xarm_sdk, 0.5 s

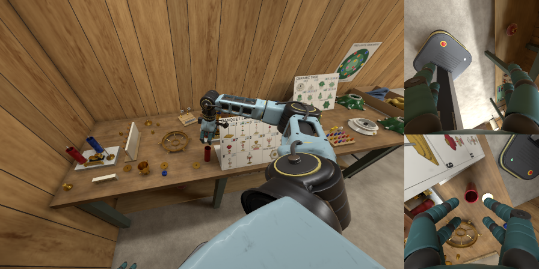R 448 -400 950, 0 1 -100, -49 87 1, 38, tips 19 -27 131, 19 27 131, -19 27 131, -19 -27 131. L 240 171 793, 11 -37 -92, 67 -65 34, 112, tips 19 66 131, 19 -66 131, -19 -66 131, -19 66 131. Base. Head -42 45. Camera 112 -56 1458, 53 -47 -71, -67 -74 0
right.set_servo_cartesian([447.9, -399.7, 950.3, 179.6, 0.0, -151.0])
right.set_gripper_position(291)
right.move_thumb(19.0, -27.4, 130.8)
right.move_index(18.6, 27.1, 131.1)
right.move_middle(-18.6, 27.4, 131.1)
right.move_ring(-18.6, -26.8, 131.3)
left.set_servo_cartesian([239.6, 170.9, 792.8, 159.5, 10.4, 42.0])
left.set_gripper_position(850)
left.move_thumb(18.6, 66.1, 131.1)
left.move_index(18.6, -66.1, 131.0)
left.move_middle(-18.6, -66.1, 131.0)
left.move_ring(-18.6, 66.1, 131.0)
base.move(0.0, 0.0, 0.0)
head.move(-41.9, 44.9)

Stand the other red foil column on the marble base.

right.set_servo_cartesian([448.2, -399.5, 879.8, 179.7, 0.2, -150.9])
right.set_gripper_position(295)
right.move_thumb(19.0, -27.2, 130.3)
right.move_index(18.6, 27.6, 130.6)
right.move_middle(-18.6, 28.0, 130.9)
right.move_ring(-18.6, -26.7, 131.4)
left.set_servo_cartesian([239.5, 170.8, 792.8, 159.5, 10.4, 42.0])
base.move(-0.2, 0.0, 0.0)
